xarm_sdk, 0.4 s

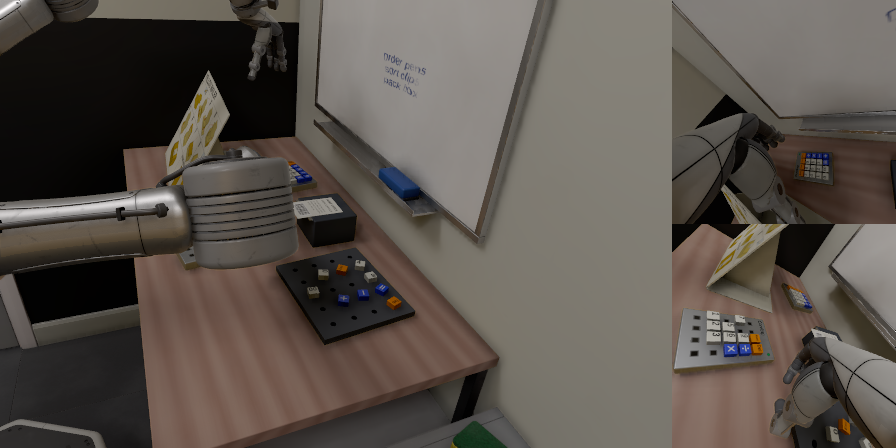R 612 -103 825, -5 -6 -100, 76 64 -8, 13, tips 16 30 122, 18 72 124, 7 47 80, -10 43 71. L 799 161 1114, 0 0 -100, -87 -49 0, 104, tips 9 10 133, 25 -112 135, 6 -113 135, -11 -113 131. Base. Camera 214 -817 1379, 56 65 -51, 79 -61 8
right.set_servo_cartesian([612.3, -103.2, 824.9, -175.4, 0.7, 130.4])
right.set_gripper_position(110)
right.move_thumb(16.3, 30.0, 121.8)
right.move_index(17.5, 72.3, 123.9)
right.move_middle(7.0, 47.0, 80.0)
right.move_ring(-10.4, 43.4, 70.9)
left.set_servo_cartesian([799.0, 160.7, 1114.2, -179.9, 0.1, -60.3])
left.set_gripper_position(850)
left.move_thumb(8.8, 9.9, 133.1)
left.move_index(24.9, -112.5, 134.8)
left.move_middle(6.5, -112.6, 135.3)
left.move_ring(-11.4, -113.3, 131.3)
base.move(0.0, 0.0, 0.0)

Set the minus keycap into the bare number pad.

right.set_servo_cartesian([675.1, -204.2, 825.9, -177.5, 1.5, 92.6])
right.set_gripper_position(109)
right.move_thumb(16.1, 29.5, 121.8)
right.move_index(17.6, 71.7, 123.7)
right.move_middle(7.0, 47.0, 80.1)
right.move_ring(-10.4, 43.4, 70.5)
left.set_servo_cartesian([799.1, 161.0, 1113.5, -180.0, 0.0, -60.3])
base.move(0.0, -0.1, 0.0)
